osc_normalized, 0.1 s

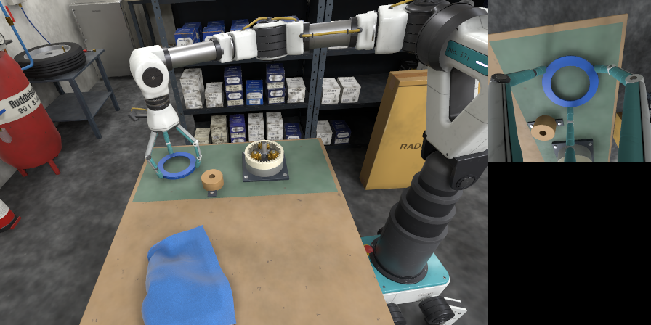R 741 -178 831, 0 0 -100, -68 -73 0, 110, tips 0 -58 199, 53 31 199, -55 34 199. Base. Camera 579 491 1374, -5 -76 -65, -99 12 -6

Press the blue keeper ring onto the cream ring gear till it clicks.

[-0.013, 0.002, 0.051, 0.000, 0.000, 0.000, -0.09, 0.000, 0.000, 0.000, 0.000, 0.000, 0.000, 0.000, 0.000, 0.000, 0.000, 0.000, 0.000]
